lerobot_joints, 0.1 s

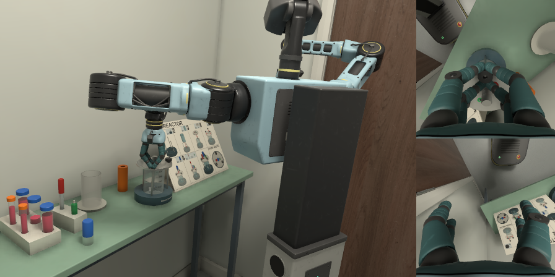R joints -2 125 24 115 -50 92 124, 366 -302 411, 0 0 -100, 0 100 0, 112, tips 19 -66 131, 19 66 131, -19 66 131, -19 -66 131. L joints 98 70 -110 121 -94 79 110, 398 273 164, 0 0 -100, 52 86 0, 0, tips 19 6 130, 19 -8 132, -19 -6 131, -19 7 131. Torso joints 771. Base. Camera -627 680 546, 82 -51 -24, -51 -86 8
{"right_j1.pos": -1.8, "right_j2.pos": 125.0, "right_j3.pos": 23.9, "right_j4.pos": 115.4, "right_j5.pos": -49.5, "right_j6.pos": 91.6, "right_j7.pos": 124.2, "right_grip.pos": 100, "right_thumb_x.pos": 18.6, "right_thumb_y.pos": -65.8, "right_thumb_z.pos": 131.2, "right_index_x.pos": 18.6, "right_index_y.pos": 65.7, "right_index_z.pos": 131.2, "right_middle_x.pos": -18.6, "right_middle_y.pos": 65.7, "right_middle_z.pos": 131.2, "right_ring_x.pos": -18.6, "right_ring_y.pos": -65.7, "right_ring_z.pos": 131.2, "left_j1.pos": 98.4, "left_j2.pos": 70.5, "left_j3.pos": -109.6, "left_j4.pos": 121.4, "left_j5.pos": -93.8, "left_j6.pos": 78.7, "left_j7.pos": 109.7, "left_grip.pos": 0, "left_thumb_x.pos": 18.8, "left_thumb_y.pos": 5.7, "left_thumb_z.pos": 130.2, "left_index_x.pos": 18.6, "left_index_y.pos": -7.8, "left_index_z.pos": 131.7, "left_middle_x.pos": -18.6, "left_middle_y.pos": -6.0, "left_middle_z.pos": 131.2, "left_ring_x.pos": -18.6, "left_ring_y.pos": 6.6, "left_ring_z.pos": 131.3, "t1.pos": 770.8, "forward.pos": 0.0, "left.pos": 0.0, "turn_left.pos": 0.0}

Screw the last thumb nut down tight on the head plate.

{"right_j1.pos": -1.8, "right_j2.pos": 125.1, "right_j3.pos": 23.9, "right_j4.pos": 115.3, "right_j5.pos": -49.5, "right_j6.pos": 91.6, "right_j7.pos": 124.2, "right_grip.pos": 100, "right_thumb_x.pos": 18.6, "right_thumb_y.pos": -65.8, "right_thumb_z.pos": 131.2, "right_index_x.pos": 18.6, "right_index_y.pos": 65.7, "right_index_z.pos": 131.2, "right_middle_x.pos": -18.6, "right_middle_y.pos": 65.7, "right_middle_z.pos": 131.2, "right_ring_x.pos": -18.6, "right_ring_y.pos": -65.7, "right_ring_z.pos": 131.2, "left_j1.pos": 100.4, "left_j2.pos": 70.3, "left_j3.pos": -111.6, "left_j4.pos": 121.5, "left_j5.pos": -93.4, "left_j6.pos": 78.2, "left_j7.pos": 76.7, "left_grip.pos": 0, "left_thumb_x.pos": 18.8, "left_thumb_y.pos": -26.2, "left_thumb_z.pos": 107.2, "left_index_x.pos": 18.6, "left_index_y.pos": 37.2, "left_index_z.pos": 88.7, "left_middle_x.pos": -18.6, "left_middle_y.pos": 37.0, "left_middle_z.pos": 90.2, "left_ring_x.pos": -18.6, "left_ring_y.pos": -36.4, "left_ring_z.pos": 90.3, "t1.pos": 770.4, "forward.pos": -0.1, "left.pos": 0.2, "turn_left.pos": 0.0}
